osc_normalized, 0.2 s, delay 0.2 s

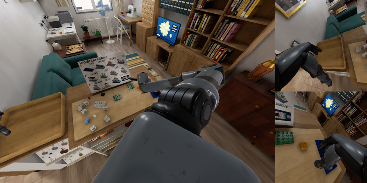R 331 -561 97, 0 1 -100, 12 -99 -1, 46, tips 17 15 123, 26 78 125, 6 78 124, -13 40 67. L 597 108 362, 0 0 -100, -100 0 0, 96, tips 17 13 122, 29 -106 123, 6 -107 125, -18 -107 121. Base. Head -58 51. Camera 91 -65 707, 34 -53 -78, -85 -53 0

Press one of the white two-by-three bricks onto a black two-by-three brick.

[0.061, 0.194, -0.007, -0.011, 0.005, 0.356, 0.03, 0.000, 0.000, 0.000, 0.000, 0.000, 0.000, 0.000, 0.000, 0.000, 0.000, 0.000, 0.000, 0.000, 0.000, 0.000, 0.000, 0.000, 0.000, -1.00, 0.000, 0.000, 0.000, 0.000, 0.000, 0.000, 0.000, 0.000, 0.000, 0.000, 0.000, 0.000, 0.000, 0.000, 0.000, 0.000, 0.000]
